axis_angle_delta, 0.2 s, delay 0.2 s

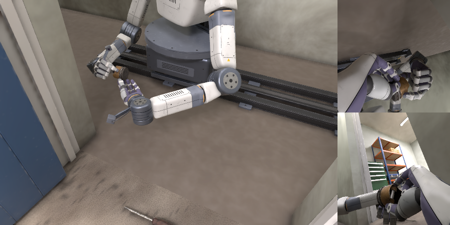R 449 116 236, -39 92 -7, 59 30 74, 20, tips 12 22 123, 16 70 125, 6 45 63, -10 43 56, -22 42 51. L 462 154 215, -9 -91 39, 23 36 90, 3, tips 16 -41 122, 21 -55 125, 4 -64 126, -12 -64 122, -28 -57 109. Base. Camera 744 891 746, -42 -61 -67, -82 57 1

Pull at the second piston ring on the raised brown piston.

right position: 0.1 -0.1 0.0; rotation: -0.80 -0.33 -0.50 0.1; gripper: 0.5; thumb: 0.7 4.1 -1.7; index: 0.5 -3.7 -1.7; middle: 0.0 0.0 0.0; ring: 0.0 0.0 0.0; little: 0.1 -0.1 0.1
left position: 0.1 0.5 -0.2; rotation: 0.59 0.21 -0.78 0.1; gripper: 0.0; thumb: 0.0 -0.1 0.0; index: 0.0 0.1 -0.1; middle: 0.0 0.3 -0.2; ring: 0.0 0.1 0.0; little: 0.0 0.1 0.0
base: 0.0 0.0 0.0
